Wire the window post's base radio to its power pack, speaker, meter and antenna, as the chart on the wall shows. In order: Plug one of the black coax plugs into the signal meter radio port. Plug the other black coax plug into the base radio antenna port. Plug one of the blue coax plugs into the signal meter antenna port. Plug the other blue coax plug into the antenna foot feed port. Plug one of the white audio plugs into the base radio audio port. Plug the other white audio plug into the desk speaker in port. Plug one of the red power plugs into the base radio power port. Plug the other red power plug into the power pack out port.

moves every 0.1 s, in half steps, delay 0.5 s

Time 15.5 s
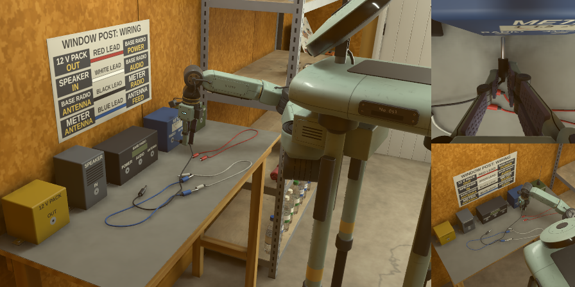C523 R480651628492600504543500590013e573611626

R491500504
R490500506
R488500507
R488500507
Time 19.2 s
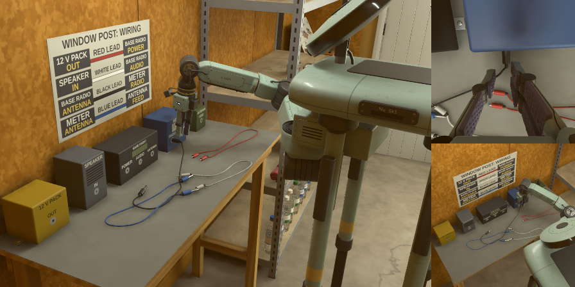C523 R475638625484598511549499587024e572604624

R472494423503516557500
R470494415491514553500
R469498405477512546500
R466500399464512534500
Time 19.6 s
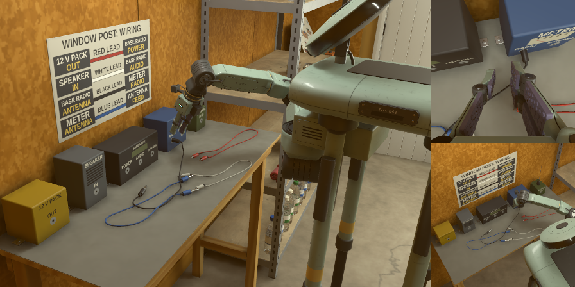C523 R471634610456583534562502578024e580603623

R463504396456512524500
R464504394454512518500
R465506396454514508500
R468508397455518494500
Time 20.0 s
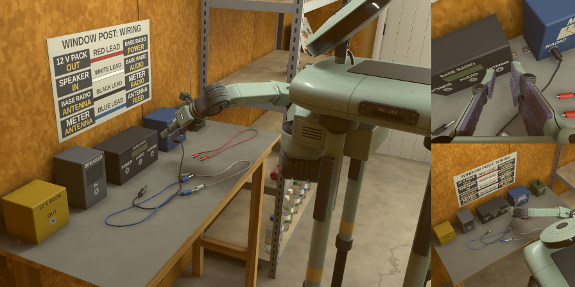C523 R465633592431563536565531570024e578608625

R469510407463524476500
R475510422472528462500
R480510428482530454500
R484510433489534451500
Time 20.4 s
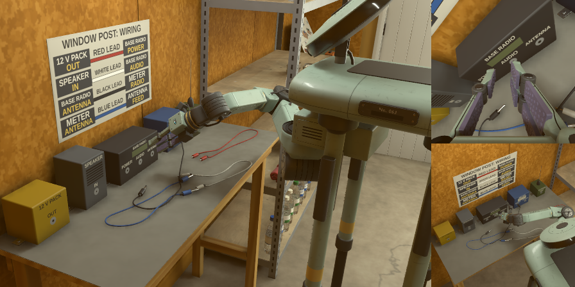C523 R458633570426563523565559548024e558612625

R484510438497534449500
R485514439503534449500
R485524441507534452500
R487540447510534460500
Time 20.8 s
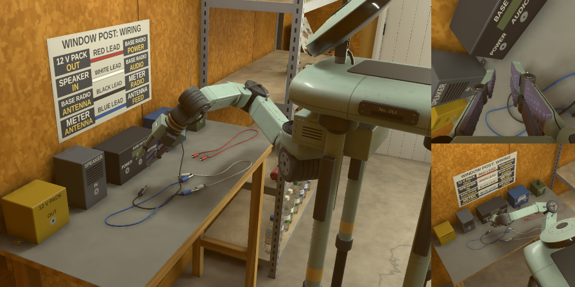C523 R452636552449583520585548520024e531602615

R492546464509524473500e449492432
R496542484506514487500e480490465
R499526498501506497500e497494493
R501512502e498502501
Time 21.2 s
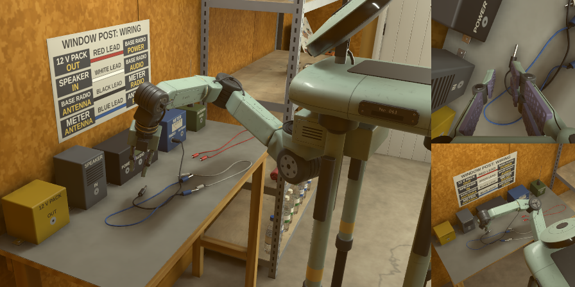C523 R449639538489595529599512496024e507594594

hold
hold
R500502506498500501500
R501504514494502502500
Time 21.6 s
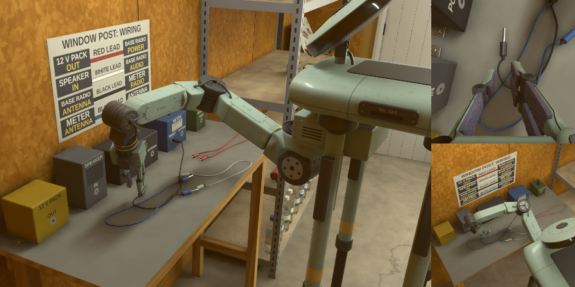C523 R448648534506594534599500483024e500593584

R504506526486502503500
R508510536480502504500
R507518540474502504500
R506528536472502505500
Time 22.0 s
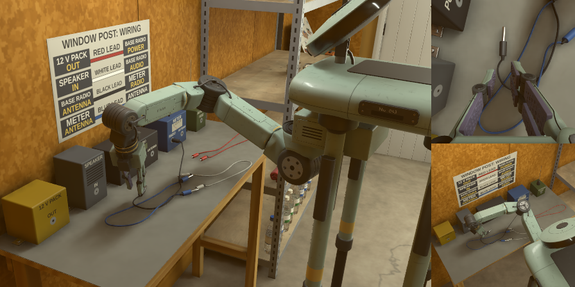C523 R448648534506594533599500483024e500594585

R504536520480502504500
R500540506488502503500
R500534500
R500522500
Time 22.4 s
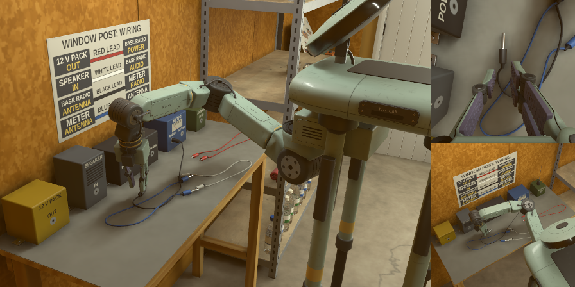C523 R449650541504598520598500481024e507597596

hold
R500502500
R500500500500500500476
hold
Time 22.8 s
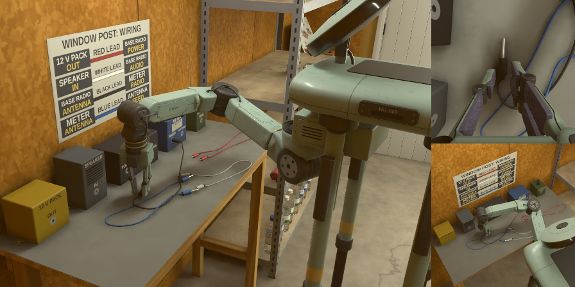C523 R450658544502600509598500481024e511604603

hold
hold
hold
hold
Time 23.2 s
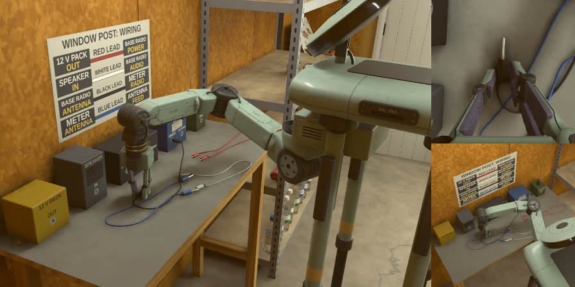C523 R450659544502600509598500480024e511604603

hold
hold
hold
hold
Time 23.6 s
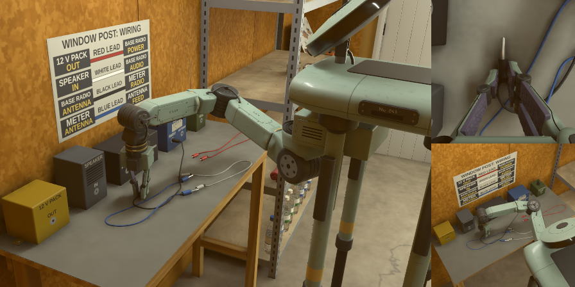C523 R450659544502600509598500480014e511604603

R500486500
R501468502501498502500
R501442504502486510500
R501426508506474521500
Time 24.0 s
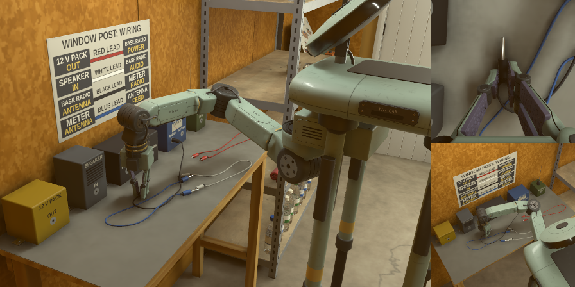C523 R450659544502600509598500480013e511604603

R508428520511466532500e552472529
R513444533514464540500e572488545
R519460548517460543500
R525472557523458536500
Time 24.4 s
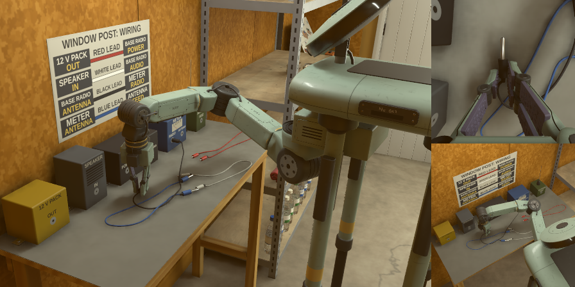C523 R450653544498599510599503484013e513601603

R532484565529458525500
R537490571534456515500
R539496577536456503500
R541500581538458493500
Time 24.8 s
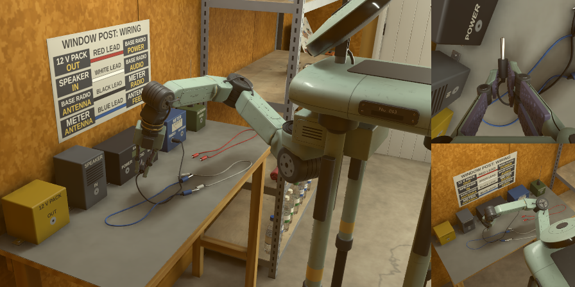C523 R452640551468593515594530513013e528597612

R541504581535460486500
R543508586532460479500
R543518586523460471500
R539530581515460466500
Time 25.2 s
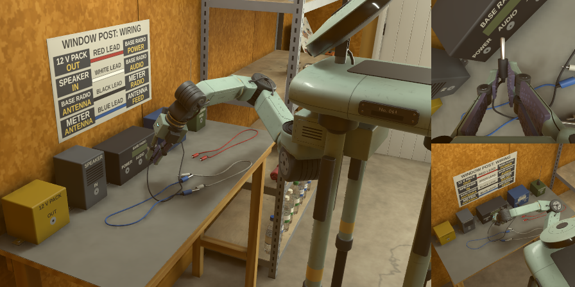C523 R460637566450584522580534550013e548600621

R519552564506462472500
R498568538500466483500
R485558521499476492500e499548509
R479532513501488497500
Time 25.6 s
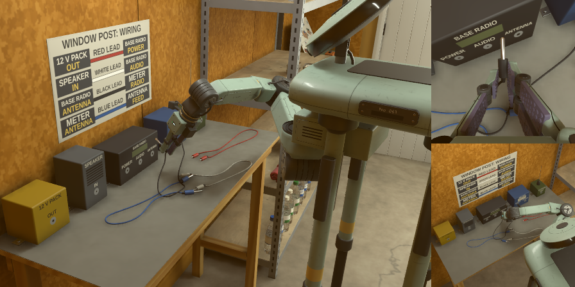C523 R469639584454585527563510577013e566604624

R485512506
hold
hold
hold
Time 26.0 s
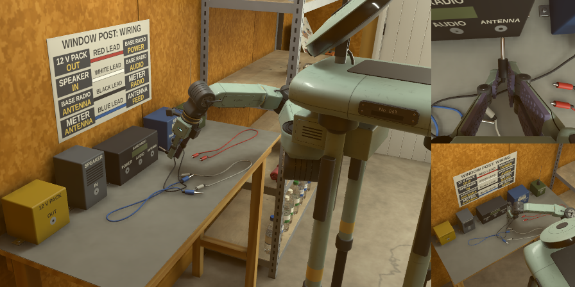C523 R470651594462591518544501590013e571613626

R500498500496500495500
R498496501493500488500
R496496501491500482500
R494496500490502480500
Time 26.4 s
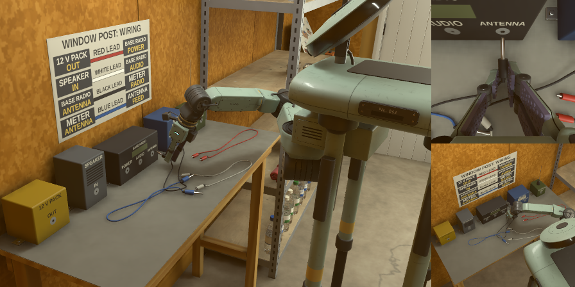C523 R468653595462591518542500591013e569614626

R494496502492502480500
R494496502491502478500
R493496503490500480500
R493496503490500480500
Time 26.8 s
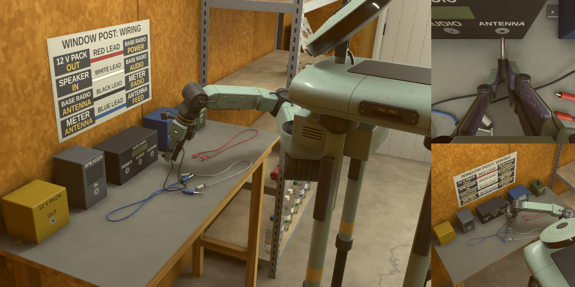C523 R467652595469594514542501591013e566613626

R493496503494500485500
R491498504497500493500
R491500504499500498500
R491500504
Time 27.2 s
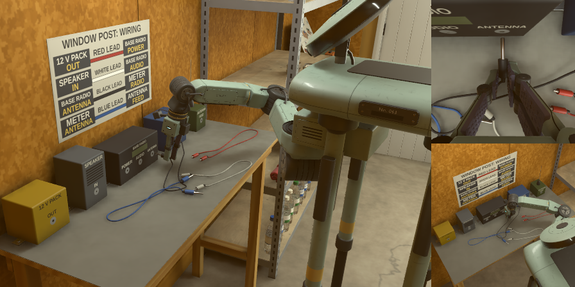C523 R466651595484598507543500590013e558610625

R491500504
R490500506
R489500504
R491500504
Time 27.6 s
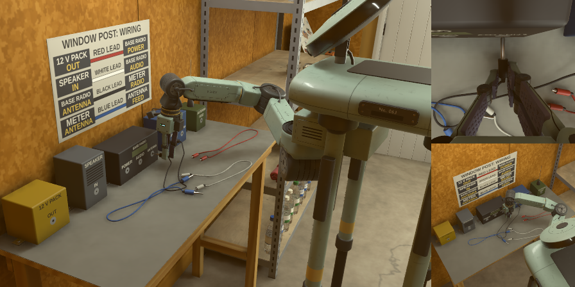C523 R464651596491599504543500590013e553609624

R491498504
R489500504
R487500505
R487500505
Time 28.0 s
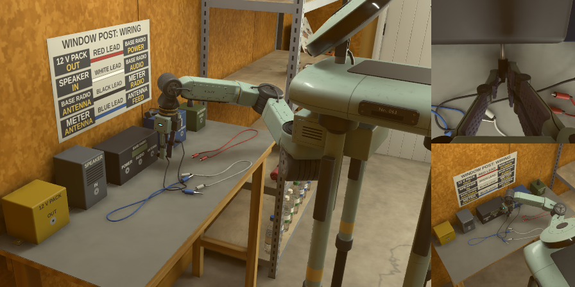C523 R462651597491600504543500590013e551609624

R489500504
R486500508
R484500509
R482500509
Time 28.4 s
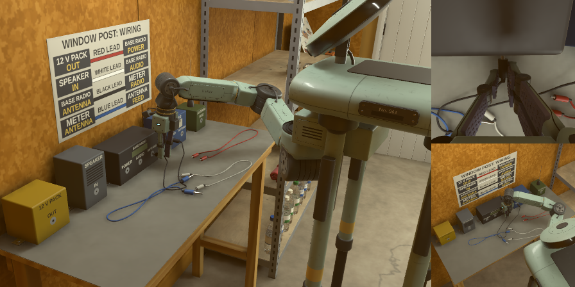C523 R460651598491600504543500590013e550609623

R480500508
R481498507
R485498506
hold
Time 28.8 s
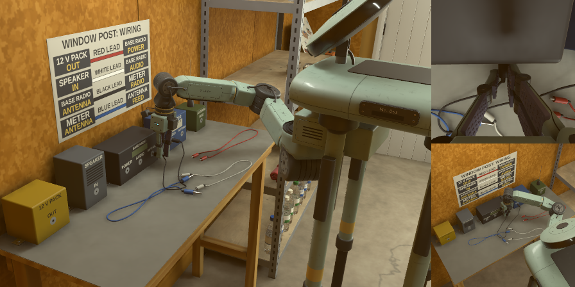C523 R460651598492600503543500590013e548609623

hold
R496500501
R502500499
R504498499
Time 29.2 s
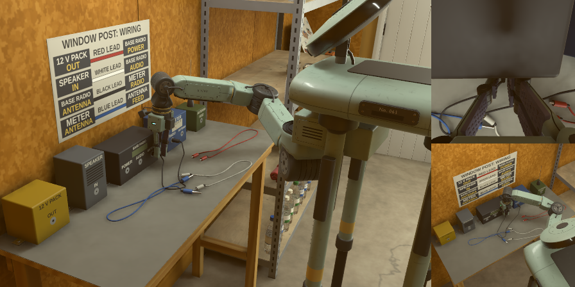C523 R457651599492600504543500590013e547609623

hold
hold
R500498500
hold
hold
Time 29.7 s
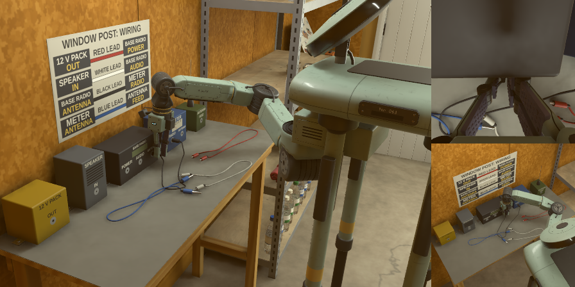C523 R458651599491599504543500590013e548609623

hold
R502500499500500500511
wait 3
R502494499
R507480497
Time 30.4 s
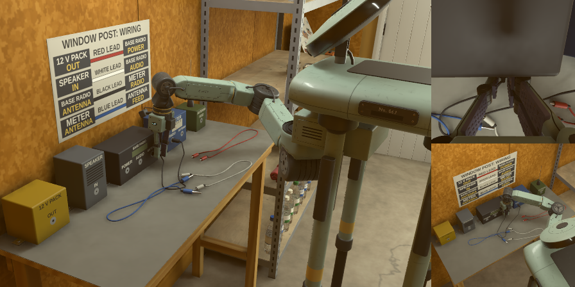C523 R458651599491600504543500590014e548609623

R512462493501504502500
R517444489504516509500
R519438484507528519500
R520446475513538532500
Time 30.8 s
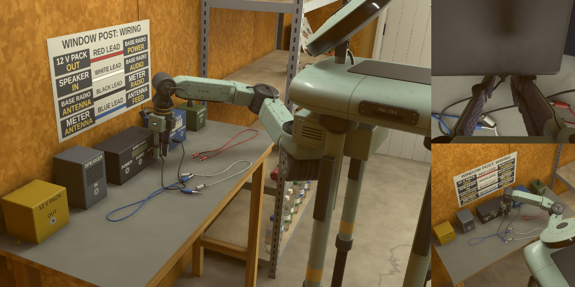C523 R458651599491599504543500590024e548609623

R517462467513544538500
R516476459509546544500
R516486453501546540500e536488499
R515494447490550534500e514490497
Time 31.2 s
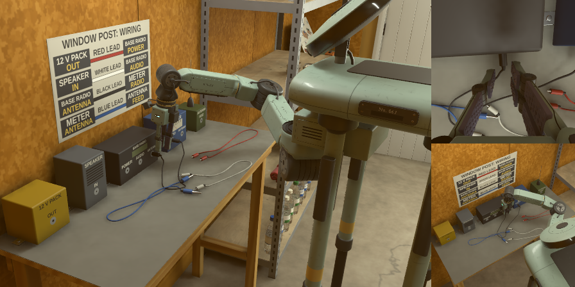C523 R461640597484598508553501585024e553602622

R514500443482556526500e496484495
R515506445478556520500e483478490
R516508442475558512500e455498494
R516510444473558502500e437504493
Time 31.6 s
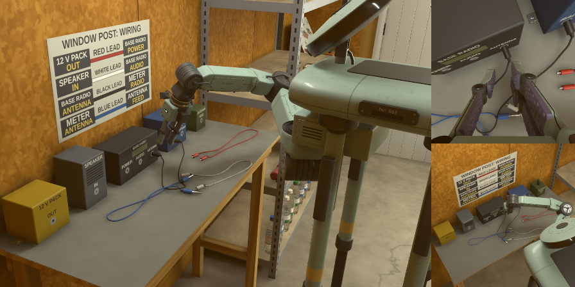C523 R465634588462589524576516564024e563597622

R513512447476556493500e435484483
R515512451481556480500e429462468
R516514455486556469500e422458460
R514520460490554465500
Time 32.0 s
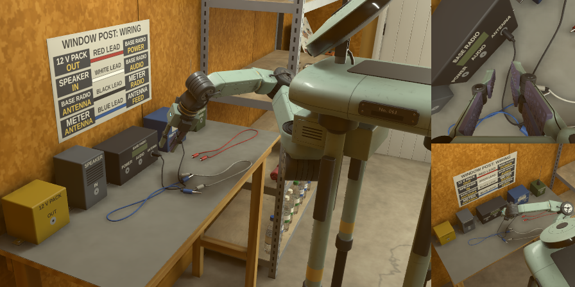C523 R469635576459587528590535524024e559595620

R513526467497552465500
R509534475501548465500
R507538484502540473500
R503534492503526486500e472490479
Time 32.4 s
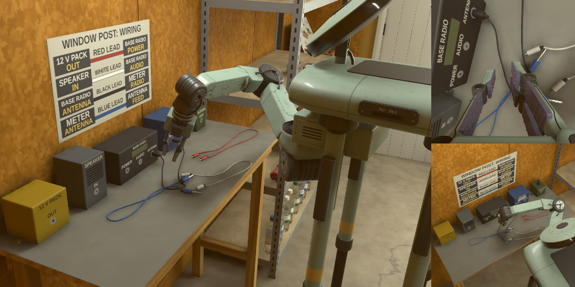C523 R472638566482594528595524480024e544589615

R502526499502514493500e492484486
hold
R500504500
hold
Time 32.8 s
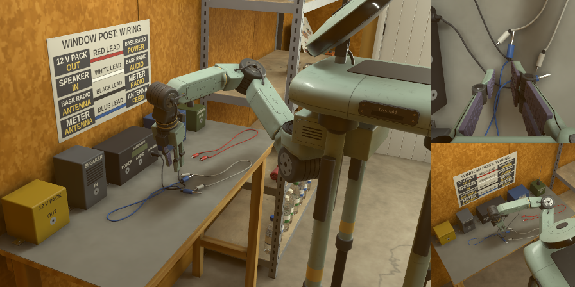C523 R474644560515595528585502448024e530585606

hold
R504502505497500503500
R509504512495500504500
R516506519488502509500
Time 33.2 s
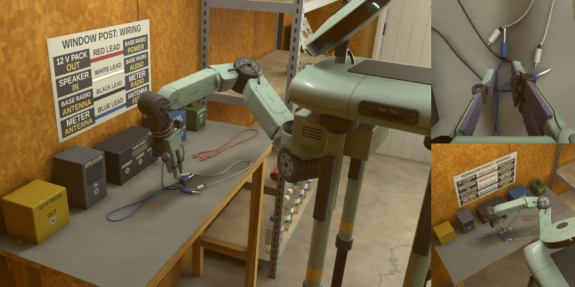C523 R474648560520594528582500443024e528583604

R521512526480502514500
R525520531475502519500
R522528528473502519500
R513536516480502514500
R504540505488502509500
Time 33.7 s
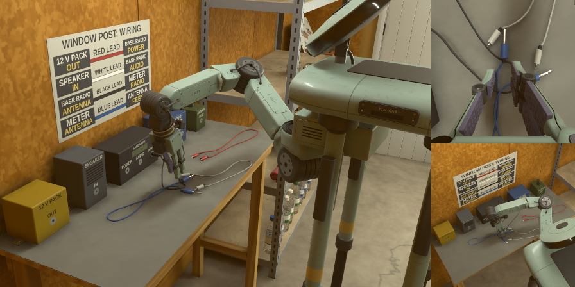C523 R475648561518595525582500443024e533584608

R500534500495500504500
R500520500
R500510500
hold
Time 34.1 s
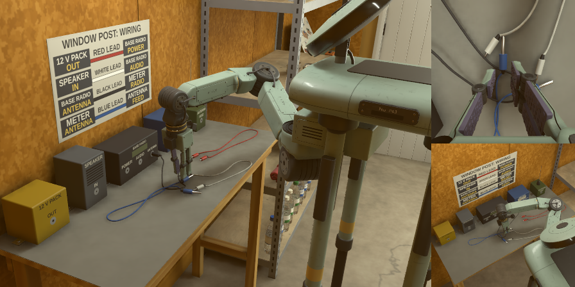C523 R480653567505600508581500441024e550593618

hold
R500506500499500498490
R500506500500500500490
R500506500500500500490
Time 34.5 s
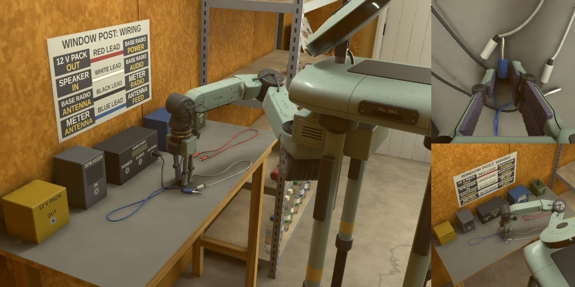C523 R480659567502600504581501441024e551595619

R498506501502500499490
R499504503502500499493
R499504503501500502493
R499504503501502502493
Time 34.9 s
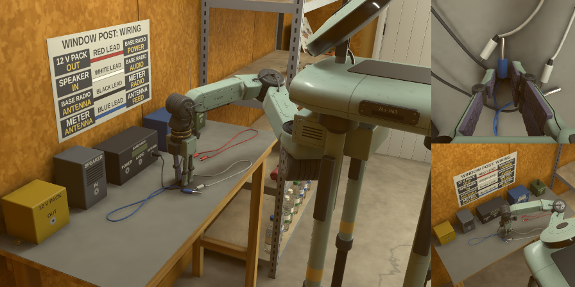C523 R480659567503600503581500441023e551596620

hold
R498504501502500499500
hold
hold
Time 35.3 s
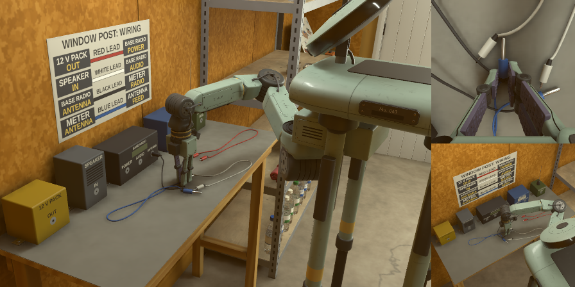C523 R480659567503600503581500441014e551596620

R499490503
R499470503503498501500
R500440506507486506500e513482495
R503420514510472513500e529482497
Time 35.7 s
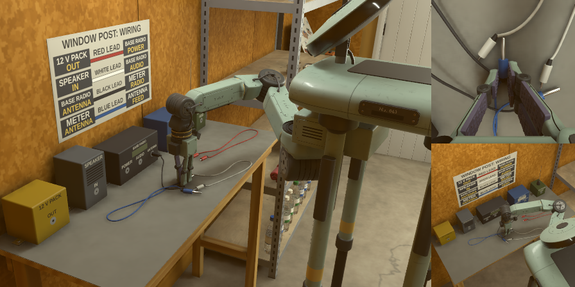C523 R480659567503600504581500441014e551595620

R508426536518464523500e558490505
R514442557525458531500
R517464569530456533500
R519478574536456531500
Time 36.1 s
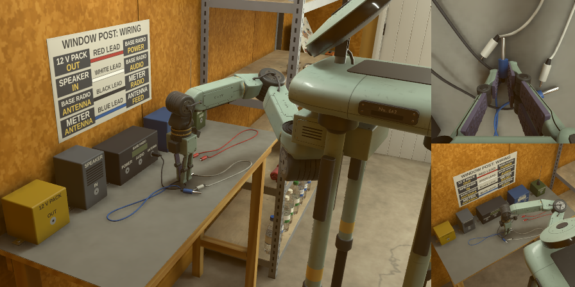C523 R480654568502600505582502443014e552593619

R520488576540456525500
R520492576543458515500
R521494580545458504500
R524496583547460494500
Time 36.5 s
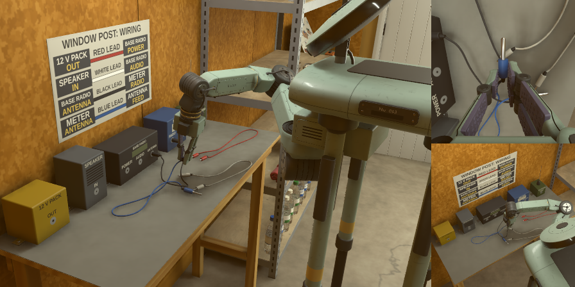C523 R482640576480597517592524469014e569594621

R525498585549462489500
R526500587550462485500
R525504589540464476500
R527506595532464468500
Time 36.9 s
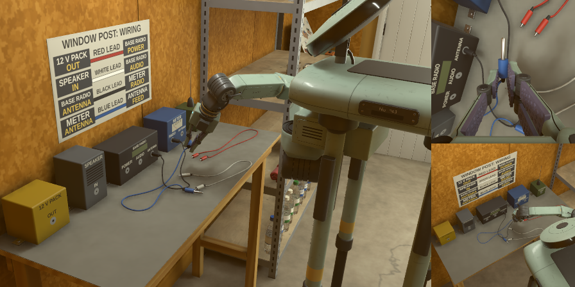C523 R486638593457584533590542509014e589603621

R527510595517464461500
R524514594503462458500
R520522593490456463500
R510532584482454471500
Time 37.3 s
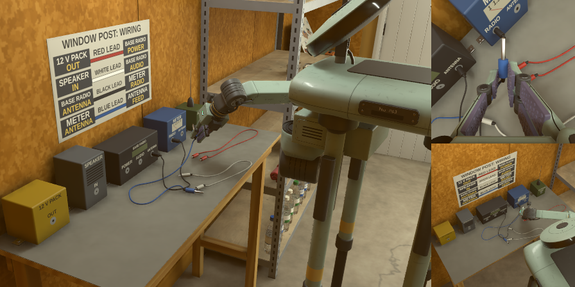C523 R492637611453574548585524547014e603607618

R489550560483456483500
R470564538486458491500
R465552520492472497500
R472528511497488499500
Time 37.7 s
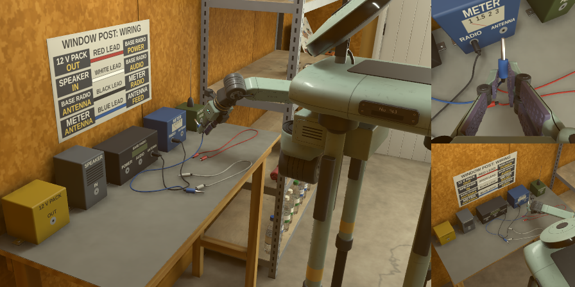C523 R497640632462582542570496571014e608609616

R484510504501496502500
hold
hold
hold
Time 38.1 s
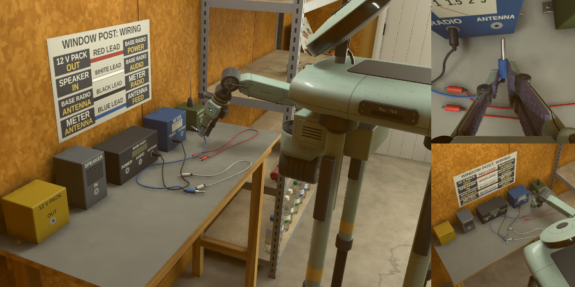C523 R493651643462591519545500589014e603618620

R498500501498500494500
R496498501494500485500
R494494500489500478500
R494494500488502475500
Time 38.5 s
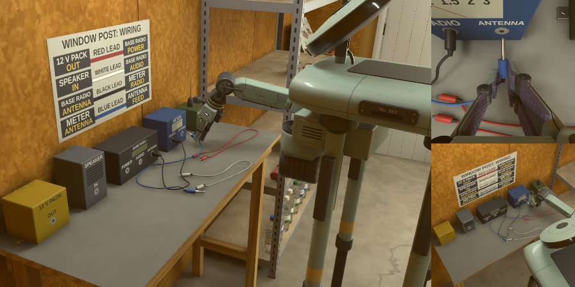C523 R491653644461590518542500591014e602619621

R494494500488502475500
R494494502490500476500
R494494502490500476500
R492494501489502477500
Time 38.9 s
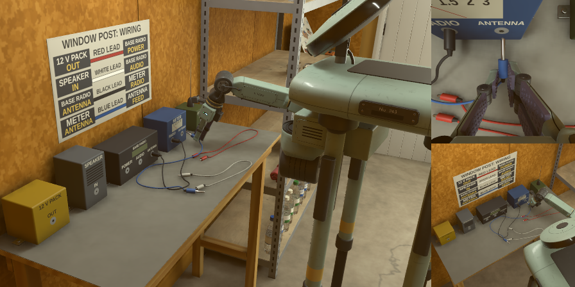C523 R490653645467593515542500591014e596615622

R490496502491502482500
R491496504496500491500
R491498504
R491500506
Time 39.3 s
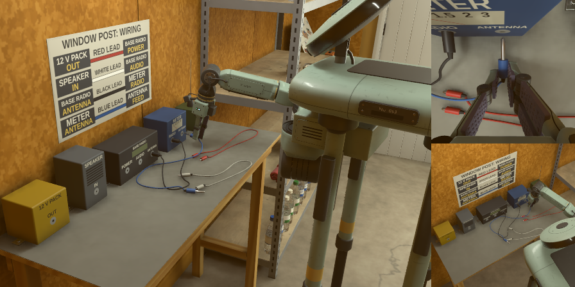C523 R489652645485599507542500591014e584609624

R491502504
R491500504
R491500506
R490500506
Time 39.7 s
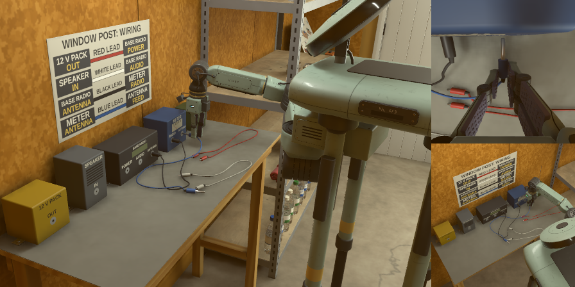C523 R487651645496600502543500590014e576607625

R489500504
R489500504
R487500505
R488500507
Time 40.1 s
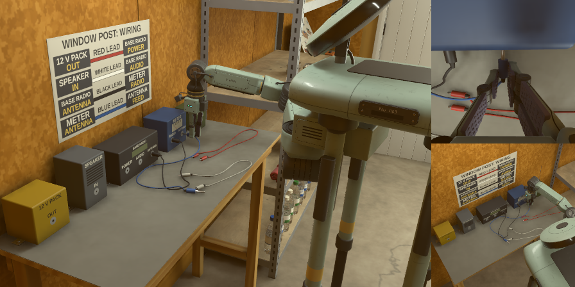C523 R485651646496600502543500590014e574607625

R490500506
R487500505
R483500507
R481502507
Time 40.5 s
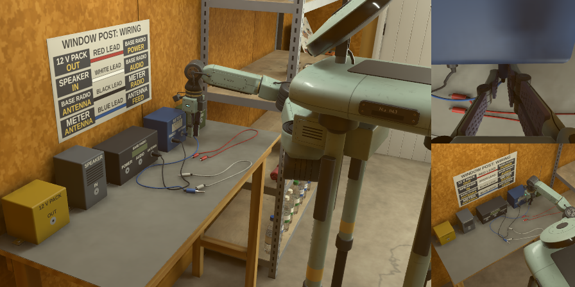C523 R483651647496600501543500590014e572607625

R482502509
R484500509
R485500506
hold
